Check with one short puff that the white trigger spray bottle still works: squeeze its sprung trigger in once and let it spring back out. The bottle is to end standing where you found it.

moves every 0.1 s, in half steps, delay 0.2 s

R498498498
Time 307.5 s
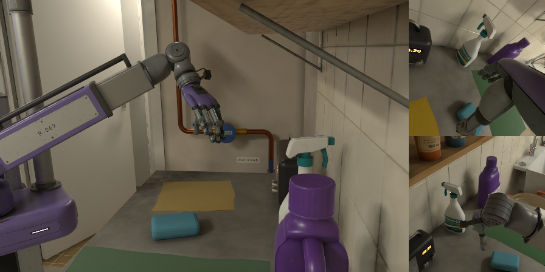C513 R500552484500600500556500417093t515490622i521603619m504605623r487605619l472601598e459512499

hold
Ri501500500r500493502l500498501
Ri502500500m501500500r500464501l501481507
Rm502500500r501442485l504457503
Ri502500500m502500500r503438464l509439482
Rr504460461l509450468
Rr503482471l507473470
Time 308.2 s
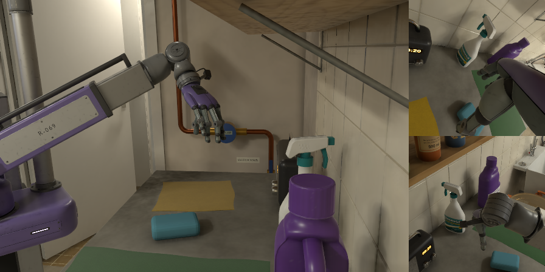C513 R500552484500600500556500417093t515490622i523603619m505605623r487560616l473572605e459512499

Rl503492483
Rr500499495
R506500497496498501500r500500498l501499497
R515500492488494504500r500500498
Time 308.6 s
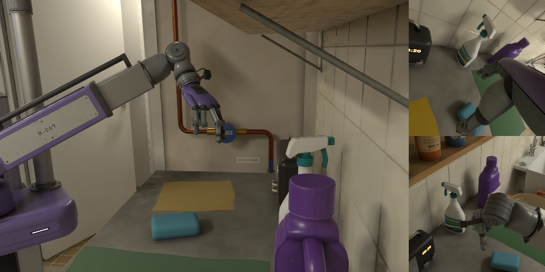C513 R500552484500600500556500417093t515490622i524603619m506605623r491531580l481533573e459512499

R526502488477488508500
R534502484469484509500
R538504484465480512500
R540504481463480512500
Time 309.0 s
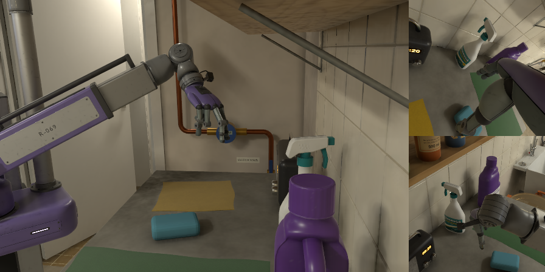C513 R503553483497599490561494421093t515490622i524603619m506605623r491532579l481532571e463514501

R541504479463480512500
R541506479463480510500
R541504479463480510500
R539506480463480510500
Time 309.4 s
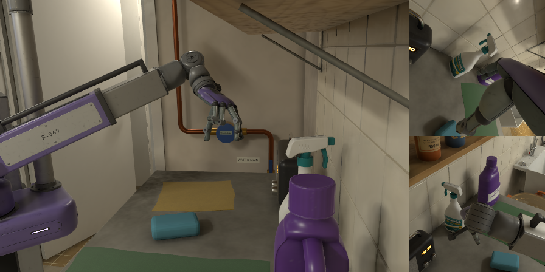C513 R511553479492594466571482432093t515490622i524603619m506605623r491532579l481532571e471519505

R539506480463480512500
R537506480463480512500
R537504480465482512500
R537506478463480510500
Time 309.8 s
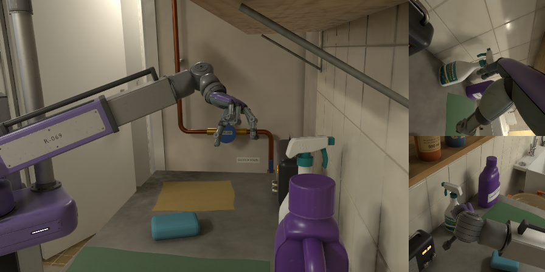C513 R518554475491584446580474446093t515490622i524603619m506605623r491532579l481532571e475525507

R539506478463480510500
R537508476463480510500
R537506476465480512500
R534508474463480512500
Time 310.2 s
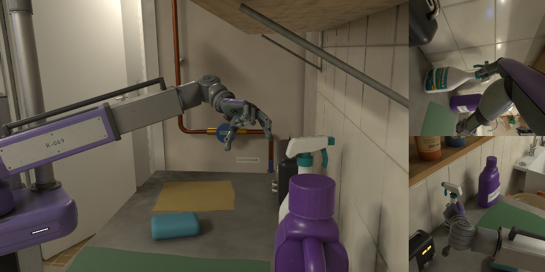C513 R527555470494565425589469466093t515490622i524603619m506605623r491532579l481532571e480535507

R534508474463480512500
R534508474463480510500
R534506474465480510500
R534508472465480512500
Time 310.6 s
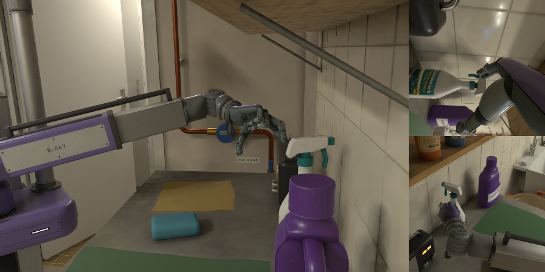C513 R533556465499548412594470482093t515490622i524603619m506605623r491532579l481532571e482541505

R534508470463480512500
R532508471463480512500
R529506469465482510500
R525506470467482509500
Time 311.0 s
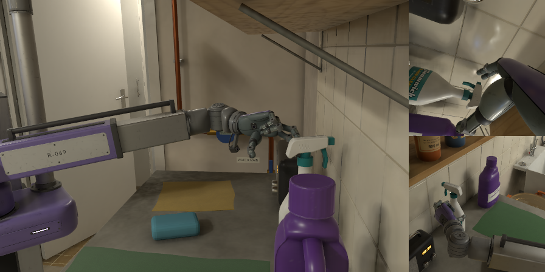C513 R541557459509523403597476504093t515490622i524603619m506605623r491532579l481532571e484551499

R522504474473484508500
R517504479479488507500
R510502486486492504500
hold
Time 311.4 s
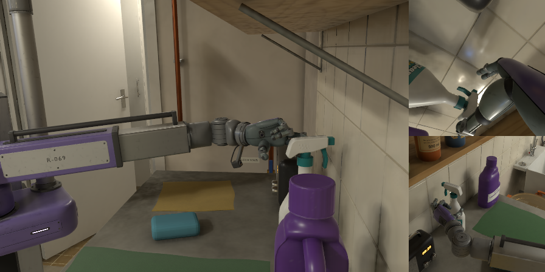C513 R547557454519504402597485518093t515490622i524603619m506605623r491532579l481532571e485557492

hold
hold
hold
hold
R497496496
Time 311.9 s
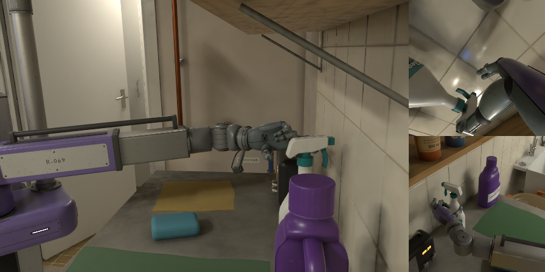C513 R548558453522500402597487521093t515490622i524603619m506605623r491532579l481532571e485558491

R497494496
hold
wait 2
R506498489500504500500t500502500i500499501m500498500
R515498479500508500500t500506500i500495502m500494500
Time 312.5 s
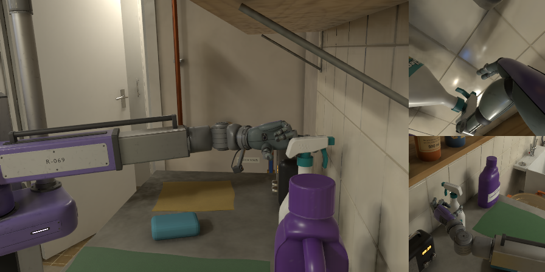C513 R548557453522500402597487521093t515490622i524603619m506605623r491532579l481532571e485558491

R523500464500514500500t500509500i500492502m500491500
R525500455500518500500t500505500i500495501m500495500
R522500448500520500500t500505500i500497501m500495500
R518498447500520500500t500503500i500499501m500497500
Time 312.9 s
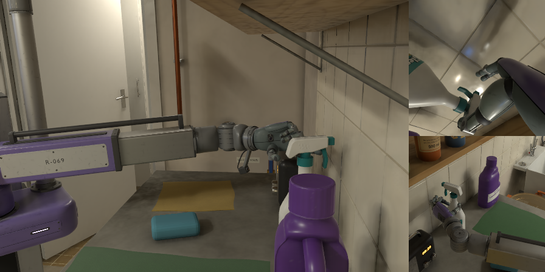C513 R552557447514500401598487514084t515498622i524596621m506598623r491532579l481532571e492558489

R510498450500516500500i500497501
R505498457500514500500
R501498467500510500500
R500498476500508500500
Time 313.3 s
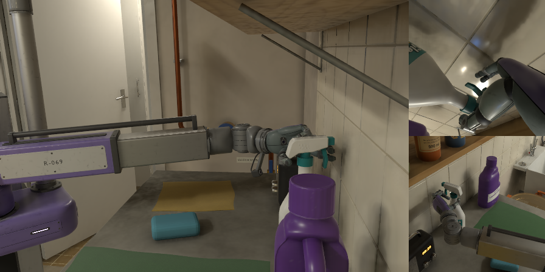C513 R554557438503500400599487502079t515500622i524594622m506595623r491532579l481532571e499558484

R498498488
R497498494
hold
hold
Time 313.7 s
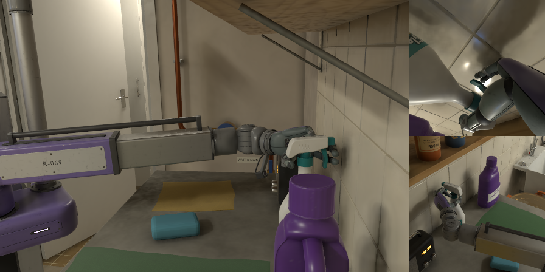C513 R554557434499500400599487499079t515500622i524594622m506595623r491532579l481532571e501558482

hold
R498498498t500503500i500497501m500497500
R499498496500498498500t500504500i500496501m500495500
R499498494t500504500i500495501
Rt500504500i500495501m500495500
Rt500503500i500496500m500495500
Rt500503500m500495500
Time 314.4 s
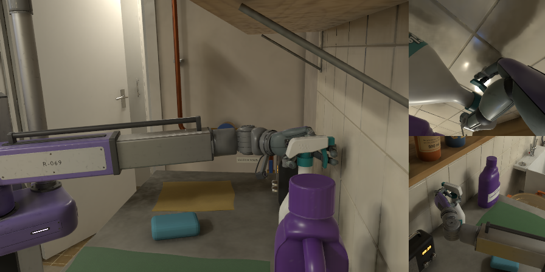C513 R554558434500500400599486500070t515504622i524589623m506590623r491532579l481532571e501558481

R498498498498500502500t500503500i500497500m500495500
R498498498499500506500t500503500i500495500m500495500
R496498499t500503500i500494500m500495500
R494500501501500506500t500501500m500499500
